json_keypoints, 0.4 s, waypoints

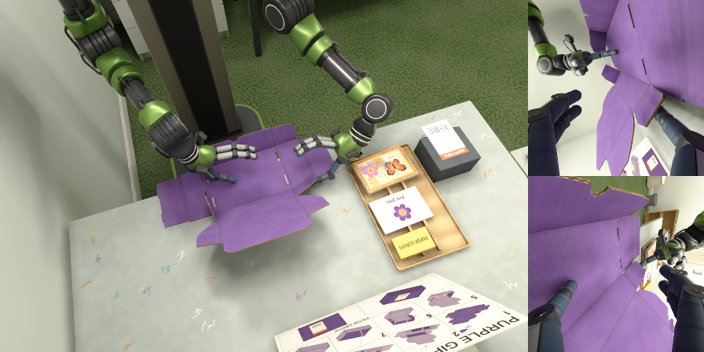R 479 52 71, 18 81 -56, 1 57 82, 115, tips 0 -64 147, 12 68 147, -12 68 147. L 542 224 80, 7 -98 -18, 44 20 -88, 96, tips 0 58 145, 12 -55 147, -12 -56 146. Base. Camera 1008 31 974, -47 7 -88, 29 95 -8
{"right": {"points": [457.2, -44.3, 138.4, 478.0, 13.9, 15.6, 479.3, 90.9, 126.0], "thumb": [0.0, -64.1, 147.1], "index": [11.5, 67.7, 146.9], "middle": [-11.5, 67.5, 146.9]}, "left": {"points": [533.8, 342.0, 102.1, 568.1, 235.7, 29.4, 516.8, 213.0, 131.0], "thumb": [0.0, 57.7, 145.1], "index": [11.5, -55.4, 146.9], "middle": [-11.5, -55.6, 146.5]}, "base": [0.0, 0.0, 0.000]}

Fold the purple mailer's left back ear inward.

{"right": {"points": [457.0, -44.8, 129.2, 477.6, 12.6, 2.6, 478.6, 93.9, 124.0], "thumb": [0.0, -85.8, 137.8], "index": [11.5, 67.8, 146.9], "middle": [-11.5, 67.7, 146.9]}, "left": {"points": [498.3, 286.3, 126.4, 529.9, 179.0, 54.1, 493.7, 157.9, 161.5], "thumb": [0.0, 56.7, 146.0], "index": [11.5, -55.8, 146.8], "middle": [-11.5, -55.9, 147.0]}, "base": [-0.1, 0.1, -0.001]}
